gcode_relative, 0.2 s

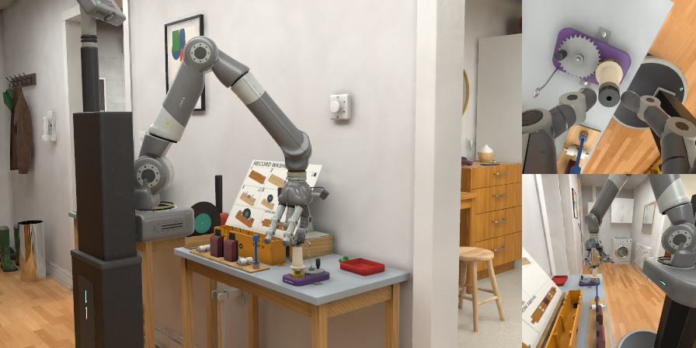R 401 -277 141, 0 0 -100, -94 -33 0, 28, tips 0 -27 176, 30 124 157, 0 25 178, -30 124 157. Camera -768 -1559 501, 62 78 -9, 78 -63 -1

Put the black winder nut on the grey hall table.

G91 G1 X0.1 Y0.1 Z0.4 A0.1 B0.0 C-23.0 S28.5
